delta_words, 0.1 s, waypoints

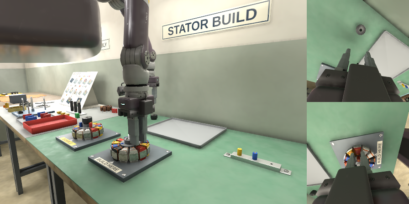R -48 190 491, 0 100 0, -67 0 -74, 19. L -25 149 900, 0 100 -1, 92 0 -39, 46. Base. Camera 259, 0 17 99, 100 2 0

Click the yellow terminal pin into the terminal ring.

R right 1 up 20 tipaway 0 open 1 L near 1 B500500500
